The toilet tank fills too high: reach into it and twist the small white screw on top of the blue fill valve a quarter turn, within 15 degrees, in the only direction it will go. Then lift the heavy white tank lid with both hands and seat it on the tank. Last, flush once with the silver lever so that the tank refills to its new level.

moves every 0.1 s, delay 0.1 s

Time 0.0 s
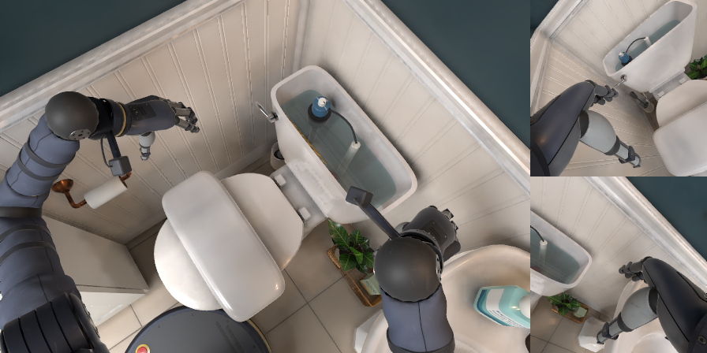C571 R553659275500600500582500557096t515488623i521606624m504606625r487607622l472604602e549646190 L442673326500600500418500443096t515512623i521394624m504394625r487393622l472396602e368677288

hold
Lm500502500
Li498500500m500519499r500511501l500502501
Li496500500m500544485r500542494l502524507
Li495500500m501555462r502563467l506554496
Lm502541456r503551448l507561468
Li498500500m502518469l505539455
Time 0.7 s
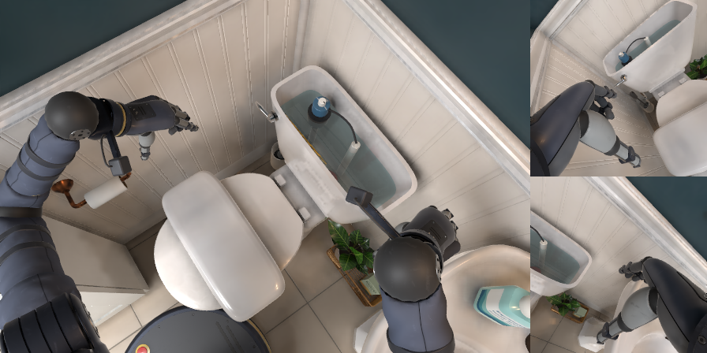C571 R553659275500600500582500557096t515488623i521606624m504606625r487607622l472604602e549646190 L442673326500600500418500443073t515512623i516395624m505452591r489457591l477450598e368677288

Lm501504487l501511465
Lm500501494l500499484
Lt500499500i500501500m500500496r500499495l500499494
L508500502499501497500t500491501i500509501m500500497
L521500506498502493500t500487501i500511501
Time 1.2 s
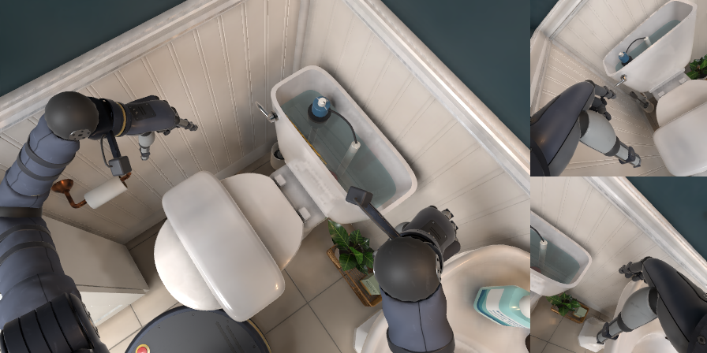C571 R553659275500600500582500557096t515488623i521606624m504606625r487607622l472604602e549646190 L444674326502600499418501443067t515509624i516398625m506456575r490460567l478461560e368677289

L533500511497504489500t500485501i500515501
L543501514496505485500t500487500i500514500
L547504515496506483500t500487500i500513500
L546507516496506482500t500486500i500512500
L545510517497506482500t500487500i500512500
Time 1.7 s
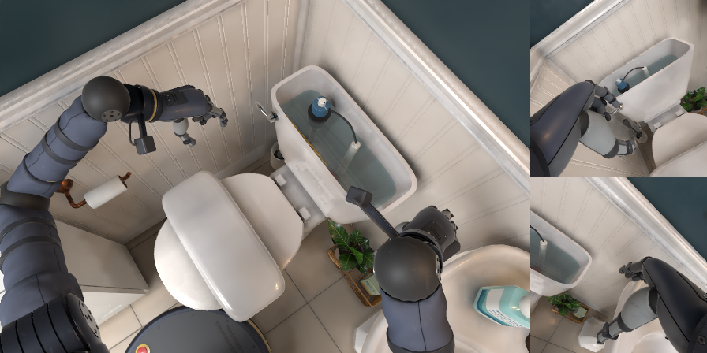C571 R553659275500600500582500557096t515488623i521606624m504606625r487607622l472604602e549646190 L467675333527596491415519451034t515488624i516420625m506456575r490460566l478461560e373675294

L545514518498506482500t500490500i500505500
L543520520499506483500t500498500i500505500
L541526522501506485500t500499500
L538530524505505491500t500498500i500504500l500500499
L535532526508504497500t501487497i501513497m500500497r500500497l501500498
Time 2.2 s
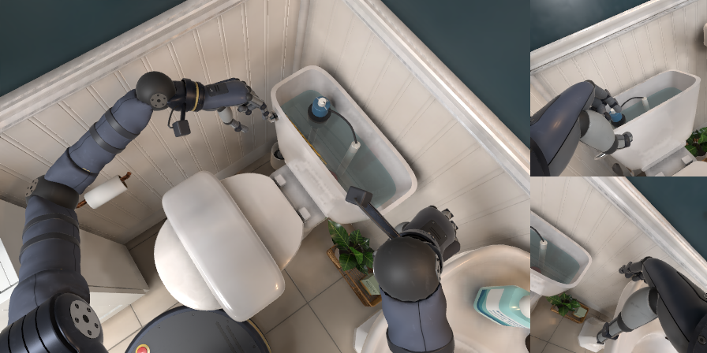C571 R553659275500600500582500557096t515488623i521606624m504606625r487607622l472604602e549646190 L490687345548587487417540461022t515479624i516428625m506457575r490460566l478461560e387683298

L534531527510504503500t500496499i500504499m500500499r500500499l500500499
L535529526511503509500t499502500i499497500m500500501
L536523526512502513500i499493502m500500502r500500501l500500501
L536518525512501515500t500504501r500500501
L537514524511501515500
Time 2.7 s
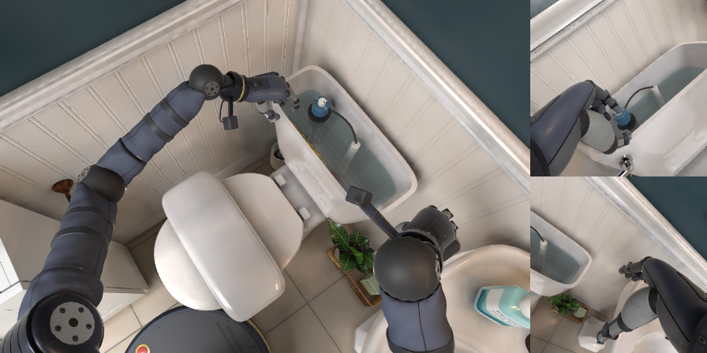C571 R553659275500600500582500557096t515488623i521606624m504606625r487607622l472604602e549646190 L507701360532595501409531473020t515477624i515429626m506457574r490460566l479461559e411682305

L538512523511501516500
L539509523511500516500
L540507523510500516500
L536505519508501514500
L529502514507501511500
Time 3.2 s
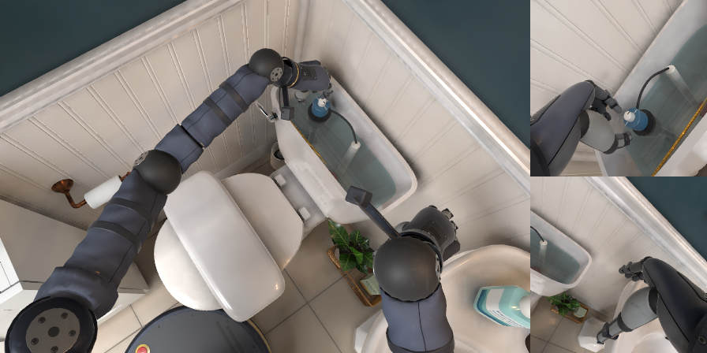C571 R553659275500600500582500557096t515488623i521606624m504606625r487607622l472604602e549646190 L526707373504599516403508478020t515478624i515429626m506457574r490460566l479461560e445668307

L517501508505500507500
L507499503
hold
L500500500501500500500
hold
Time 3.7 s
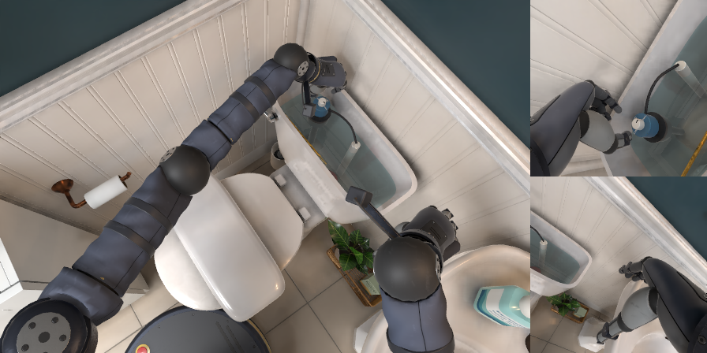C571 R553659275500600500582500557096t515488623i521606624m504606625r487607622l472604602e549646190 L530707376498598520402503478020t515478624i515429626m506457574r490460566l479461560e454662305

hold
hold
hold
L500511500
L501523500
L501527500
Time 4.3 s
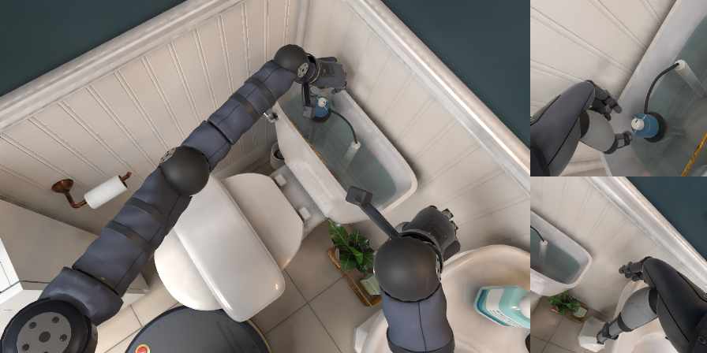C571 R553659275500600500582500557096t515488623i521606624m504606625r487607622l472604602e549646190 L530710376498598520402502478020t515478624i515429626m506457574r490460566l479461560e455663304

L500522500
L500512500
L500504500
hold
hold
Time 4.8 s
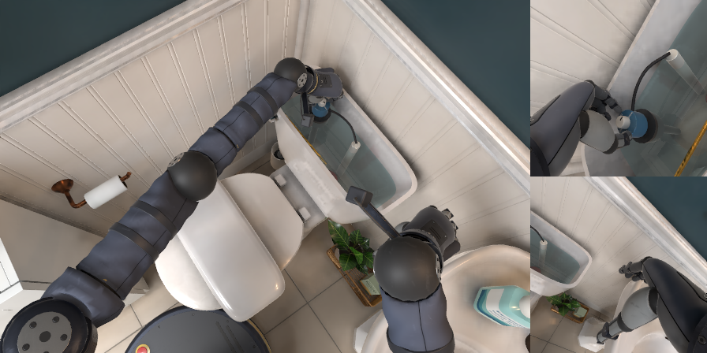C571 R553659275500600500582500557096t515488623i521606624m504606625r487607622l472604602e549646190 L531718376498598520402503478020t515478624i515429626m506457574r490460566l479461560e457663303

Lt500495500i500506500
hold
Lt500495500i500506500
Lt500496500i500506500
Lt500496500i500506500
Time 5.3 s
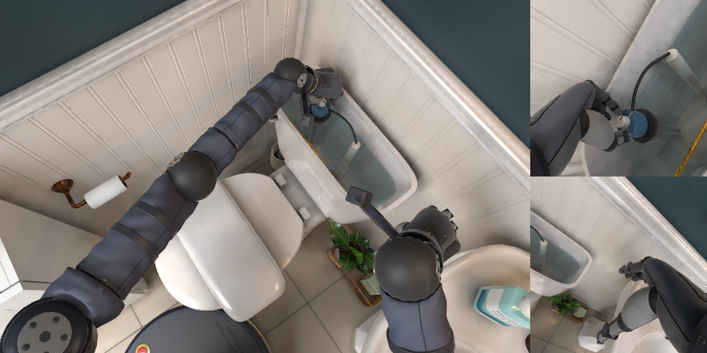C571 R553659275500600500582500557096t515488623i521606624m504606625r487607622l472604602e549646190 L530718376498598520402503478011t515472624i516436626m506457574r490460566l479461560e457663303

Lt499496500i500507500
Lt500496500i500502499
Lt500497499i501506498
Lt501491497i502512496m500500497r500500498l500499498
Lt501485495i503518494r500500497l501500497
L500499500499497500500t501484495i503519493m500500497l501500497
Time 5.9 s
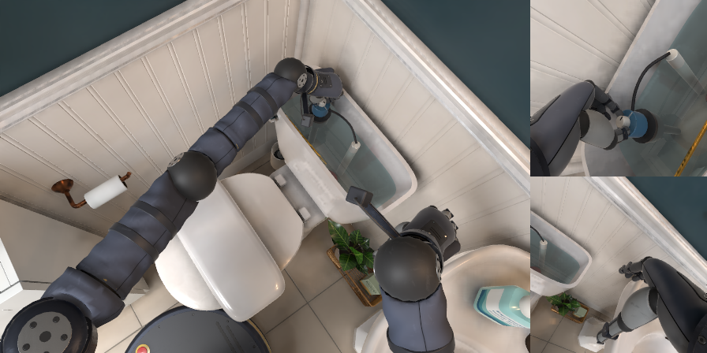C571 R553659275500600500582500557096t515488623i521606624m504606625r487607622l472604602e549646190 L531718376498598520402503478007t515469624i516439626m506456572r490460564l479461558e457663303

L500499500498491499500i503519493m500500497r500500497l501499497
L500499500498487498500m500500497r500500497l501500498
L499499501498486497500t502484495m500500497r500500497l500500498
L499499501498485497500t503484495m500500497r500500497l500500498
L499499501498485497500
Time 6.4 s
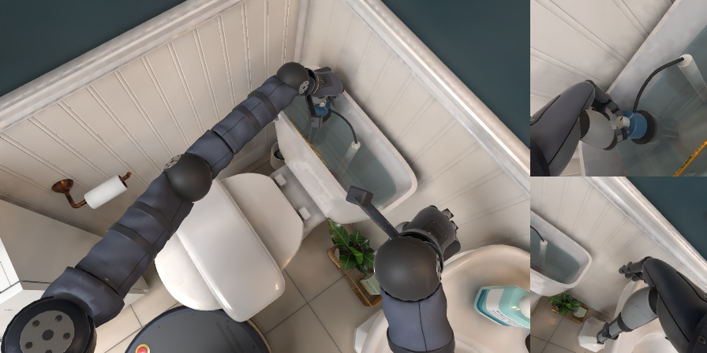C571 R553659275500600500582500557096t515488623i521606624m504606625r487607622l472604602e549646190 L531718376498599516410505457006t514469624i515440626m506456568r491460560l479460554e454668303

L499499501498486497500m500500497r500499497l500499498
L499499500497486497500
L499499500497486497500m500500497l500499498
L499499500498486497500m500500497r499499499
L499499500498486497500
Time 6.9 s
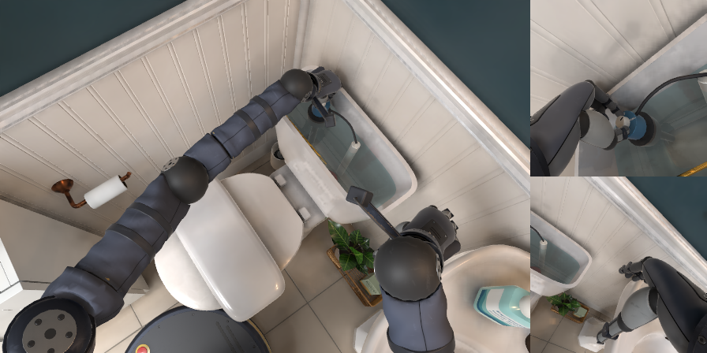C571 R553659275500600500582500557096t515488623i521606624m504606625r487607622l472604602e549646190 L531718376500599511425507434006t515469624i515439626m507456564r490459557l479459551e452671303

L499499500497486497500
L499499500497486497500m500499499r500499499l500499500
L499499500498485497500
L499499500498485497500
L499499500498486497500
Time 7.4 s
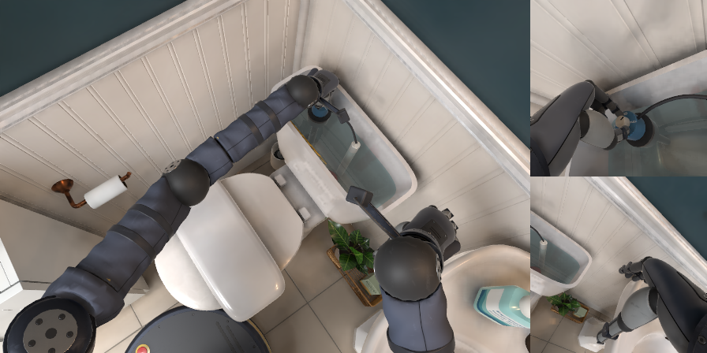C571 R553659275500600500582500557096t515488623i521606624m504606625r487607622l472604602e549646190 L531718376503600507446508416007t515469624i515439626m507455562r490458556l478458551e453672302

L499499500498486497500
L498499499498486496500
L498499499498486496500
L499500499498486497500
L499500499498486497500
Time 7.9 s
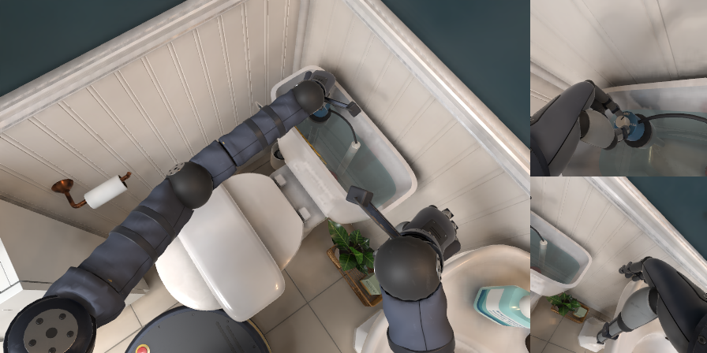C571 R553659275500600500582500557096t515488623i521606624m504606625r487607622l472604602e549646190 L531718376508600505470507405007t515469624i515439626m507455562r490458556l478458551e455672300

L499499499498486497500
L499500499498486497500
L499500499499486496500
L499500499499486496500
L499500498498486497500
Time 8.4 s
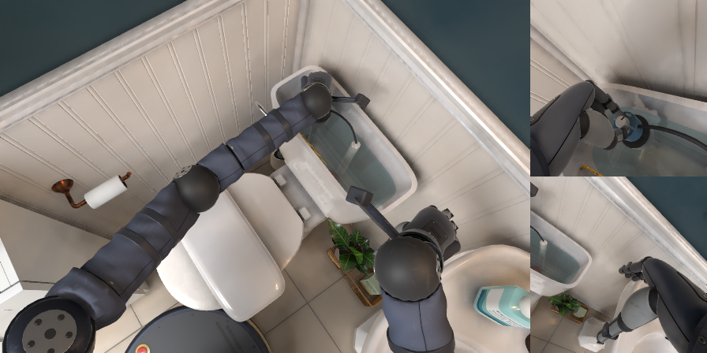C571 R553659275500600500582500557096t515488623i521606624m504606625r487607622l472604602e549646190 L530718376514599506497506400007t515469624i515439626m507455562r490458556l478458551e459672299

L499500498498486497500
L499500498499485497500
L499500498499485497500
L499500498498486497500
L499500498498489498500
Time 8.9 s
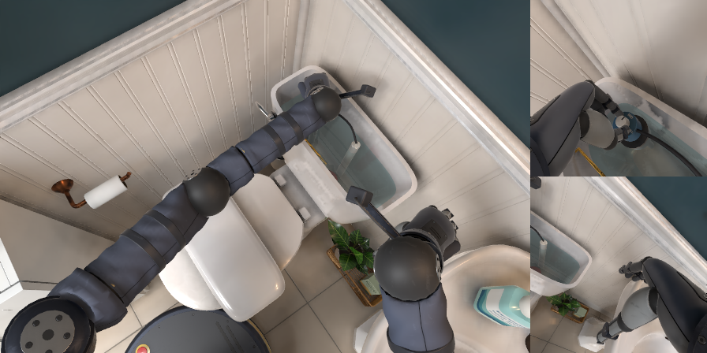C571 R553659275500600500582500557096t515488623i521606624m504606625r487607622l472604602e549646190 L530718376518598508524503403007t516469624i515439626m507455562r490458556l478458551e465668296

L500500498499495499500
hold
hold
L500499500500500500500
hold
hold
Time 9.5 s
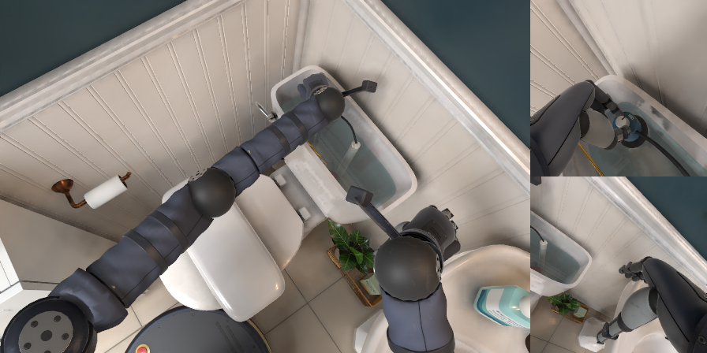C571 R553659275500600500582500557096t515488623i521606624m504606625r487607622l472604602e549646190 L530718376519598508529503404007t516469624i515440626m507455562r490458556l478458551e466666295

hold
Lt501490498i502511497
Lt500498500i500502500
Lt500501500i500499500
Lt500502500i500498500
Lt500503499i500497499
Lt500506499i500492499m500500502r500501501l500501501
Lt500507500i500491499r500503503l500500503
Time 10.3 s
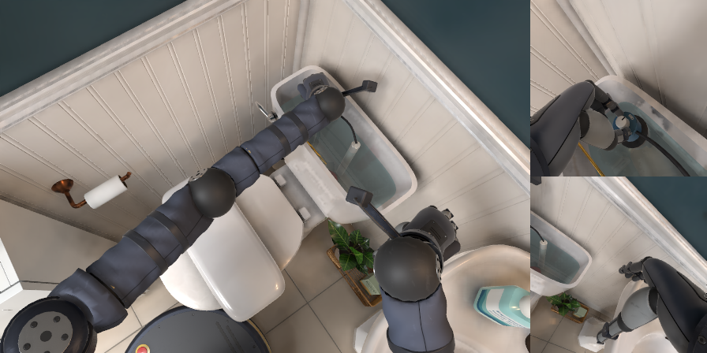C571 R553659275500600500582500557096t515488623i521606624m504606625r487607622l472604602e549646190 L530718376519598508529502404012t516472624i515436626m507455562r490458556l478458551e466666296

Lt500504501m500501507r500501506l501502505
Li500498500m500500506r500501505l500501503
Lm500500506l501502505
L500498499m500501505r500500502
L500495499m500501504r500500502
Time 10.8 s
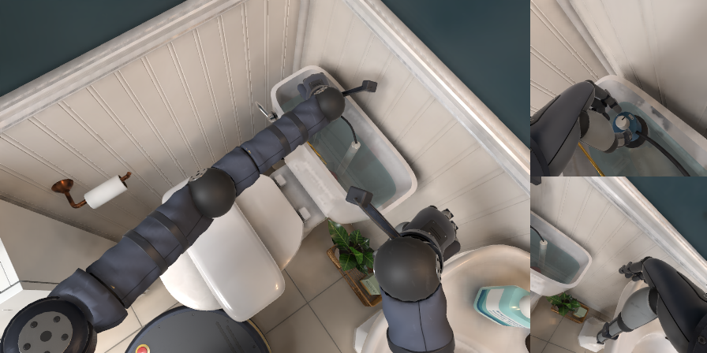C571 R553659275500600500582500557096t515488623i521606624m504606625r487607622l472604602e549646190 L530718376519598508529502404020t515477625i515429625m507455570r490460562l478461557e466666296

L499490499r500500502
L499483498r500500502l500500501
L497478498r500500502
L496476497
L496479497
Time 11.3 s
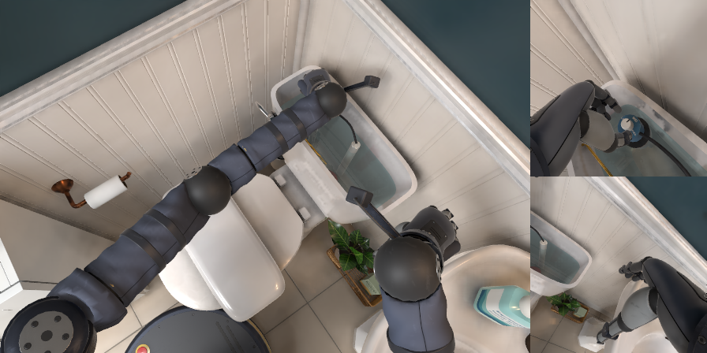C571 R553659275500600500582500557096t515488623i521606624m504606625r487607622l472604602e549646190 L529710375519598508529503404020t515477625i515429625m507456574r490460566l479461560e462668298

L497489498m500500501
L499497499
hold
hold
R500498500 L500499500
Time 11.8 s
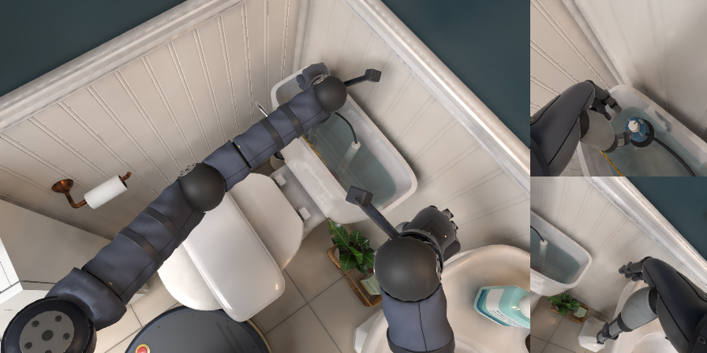C571 R553659275500600500582500557096t515488623i521606624m504606625r487607622l472604602e549646190 L528705375519598508529502404020t515477625i515429625m507457574r490460566l479461560e461668299

R500493500e500494500 L500494500e500493500
R500486499e500486500 L500486500e500485500
R499479499e500480500 L500478500e500479500
R499474499e500476501 L499474499e500477501
R500473500e500475501 L500473499e500477501
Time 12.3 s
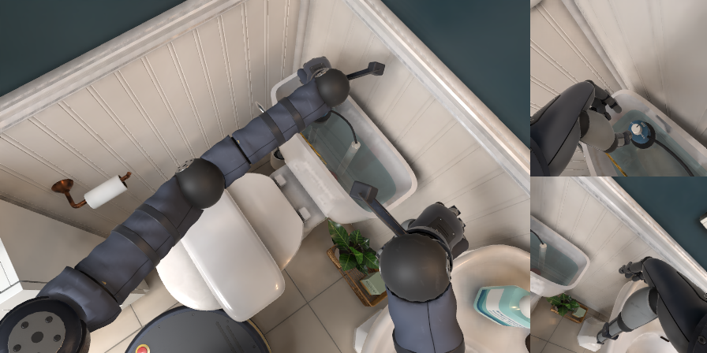C571 R553650275500600500582500557096t515488623i521606624m504606625r487607622l472604602e548638190 L529697375519598508529502404020t515477625i515429625m507457574r490460566l479461560e461660299

R500477500e500477500 L500476500e500478500
R500479500e500479500 L500479500e500479500
R500480500e500480500 L500480500e500479500
R500479500e500480500 L499480500e500479500
R500481500e500480499 L499481500e500479500
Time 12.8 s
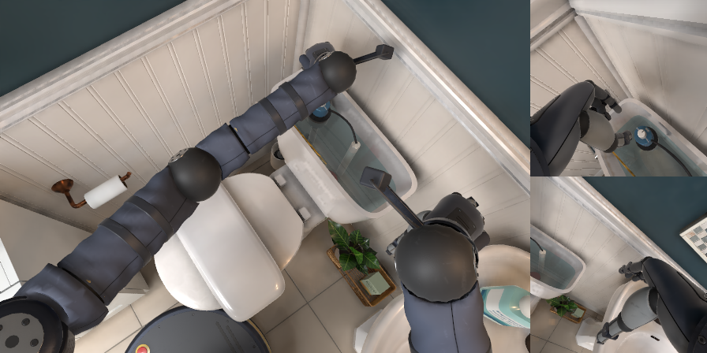C571 R553638275500600500582500557096t515488623i521606624m504606625r487607622l472604602e548626190 L529685375519598508529502404020t515477625i515429625m507457574r490460566l479461560e461648299

R500486500e501483498 L500486500e500481499
R500494499 L500493500
hold
hold
hold
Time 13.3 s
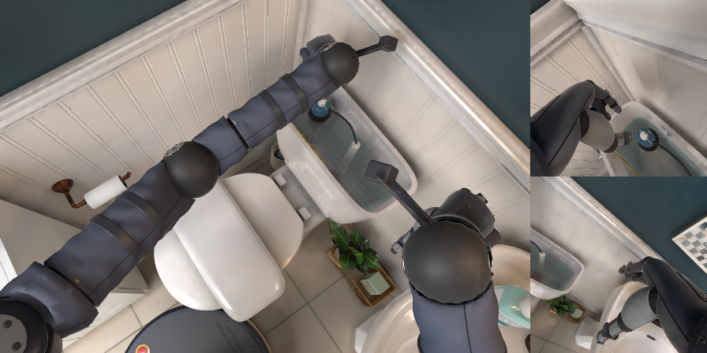C571 R553635275500600500582500557096t515488623i521606624m504606625r487607622l472604602e549622190 L528681375519598508529502404020t515477625i515429625m507457574r490460566l479461560e461643299

hold
Lt506506500i503504500m499505500r500503501l502502501
R500499500 Lt511522500i504506501m499501504r499499506l501499506
Lt510522501i504506501m499500505r499499507
Lt509524498i503506500m500499506r500499507l500499506
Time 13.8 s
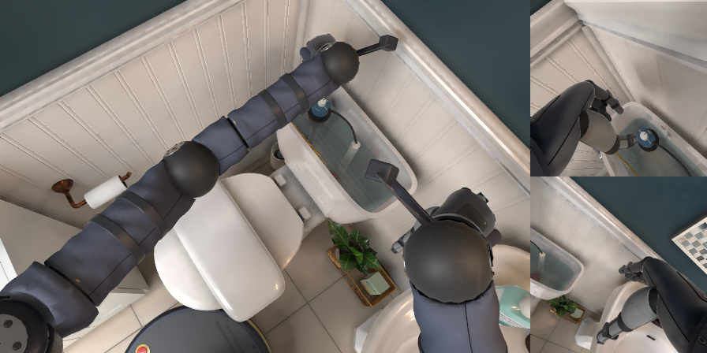C571 R553634275500600500582500557096t515488623i521606624m504606625r487607622l472604602e549622190 L528681375519598508529502404034t525495626i519434626m506458578r490460571l479461564e461643299

Lt509523495i502506500m500500504l500500504
Lt510522493i501507500m500501504r500501503l501501503
Lt510518492i500507500m500501504r500502503l501501503
Lt512515490i500509498r500502503l501501503
Lt513511490m500501504r500501503l501501503
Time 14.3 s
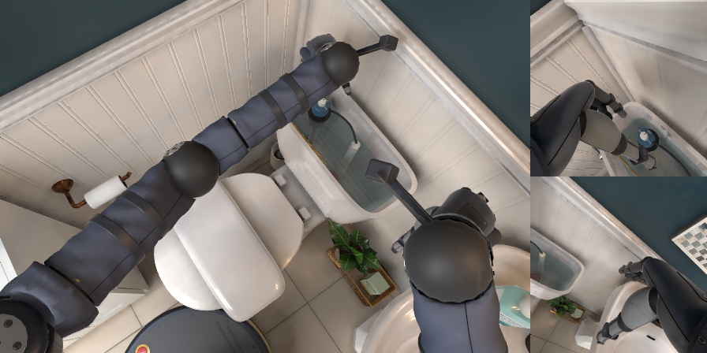C571 R553634275500600500582500557096t515488623i521606624m504606625r487607622l472604602e549622190 L528681375519598508529502404058t540525616i521444626m506459585r490462578l480462570e461643299

Lt511507493m500501504r500501504l501500503
Lt509503495l501500503
Lt508501496m500501504r500501503l501500503
Rt500506501m500493500r500496500l500495503 Lt510502494m500501504r500501503l500500503
Rt499508501m500489501r500487503l499489505 Lt509500496m500501504r500501503l500500503
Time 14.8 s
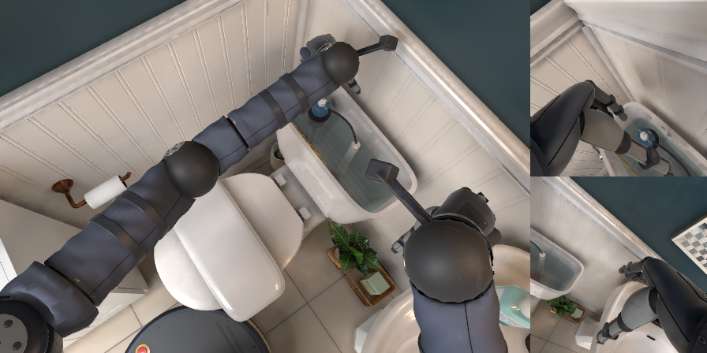C571 R553634275500600500582500557096t515489623i521606624m504605625r487606622l472603603e549622190 L528681375519598508529502404062t557531607i521448624m506461591r490463583l481463575e461643299

Rt499510501m500490500r499487502l497489506 Lt507500497m500500504r500501503l500500503
Rt500510500m500493500r500487502l498491504 Lt508499496m500500504r500501504l501500503
Rl499492503 Lt511499494m500500504l501500503
Rr500494499l500496501 Lt510499494m500500504r500500504l501500503
Rl499500500 Lt508499495m500500504r500500504l500500503
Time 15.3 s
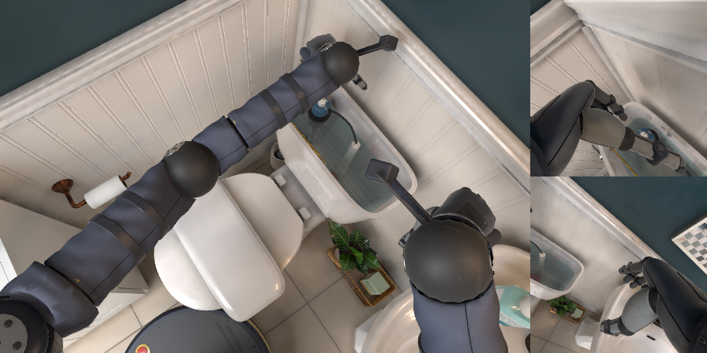C571 R553634275500600500582500557081t515503624i521606624m504593626r487588624l470588610e549622190 L528681375519598508529502404060t572529600i521448624m506461598r490465589l481463580e461643299

Rr500497499l500499500 Lt509498494m500500504r500500504l500500503
Rr500496499l501498500 Lm500500504r500500504l500500503
Rr500496499l501498500 Lt506499496m500499504r500500504l500500503
Rl501497500 Lt505499496m500499504r500500504l500500503
Rl501496500 Lt506499496m500499504r500499504l500500503
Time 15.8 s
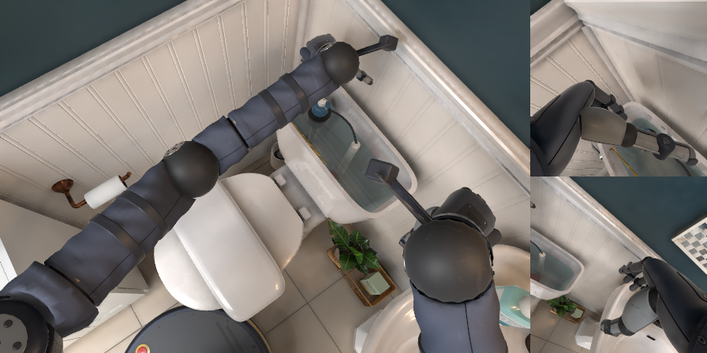C571 R553634275500600500582500557081t515503624i521606624m504593626r487583622l470586609e549622190 L528681375519598508529502404058t583527593i521448624m506461604r490464596l481463585e461643299

Rl501496500 Lt506498495m500499504r500499504l500500503
R500501499l501496500 L499501499499501500500t504500496m499499504r500499504l500499503
R499505496502501500500l501495500e505502492 L491506495497503498500m499499504r500499504l500499503
R498510492505503500500e510502485 L481513491495506495500m500499504r500499504l500499503
R495515487507505501500l501496500e514504477 L471519487492509493500m500498504r500499504l500499503
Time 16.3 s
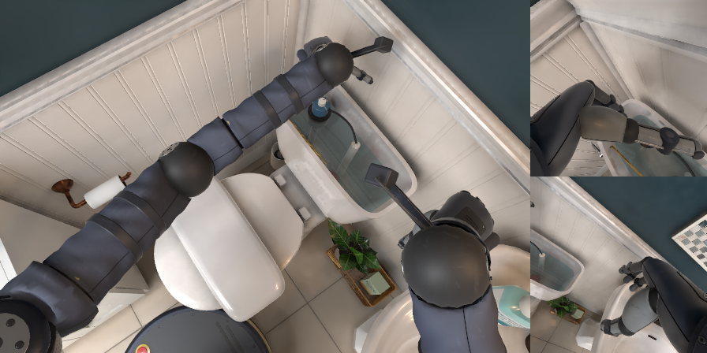C571 R553637273500600503583498555081t515503624i521606624m504593626r487583622l472578609e551622187 L525684373522597503524498403057t589525588i521448624m505459611r490463603l481462590e454649301

R492520484509506502500e516505471 L465522484490511491500r500499503l499499503
R489525481510506503500e515510469 L463524482489511490500r500499502l499499503
R485529480511507504500e510521473 L463526481489510490500l499499503
R480534479512508506500e505532476 L463528481489509490500l500499503
R476538478512509508500 L463529482489508490500l501498503
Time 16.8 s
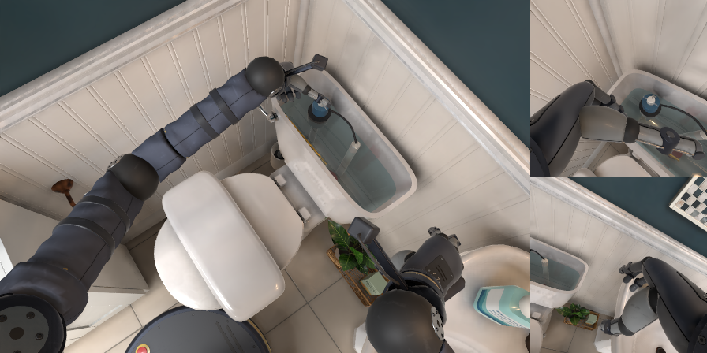C571 R545651264495597524590494543081t515503624i521606624m504593626r487583622l472576610e557631172 L506697362538590480504477403057t589525588i521448624m505457614r490461606l478461594e424665300

R473540479512509509500 L466529484490505491500l502497503
R472540480511508510500 L470528487492503492500l501498502
R472541482510508510500 L473527489494501494500
R472542484509508511500e489537480 L475527491496499495500
R472542485509508512500e486535479 L477527493497498495500
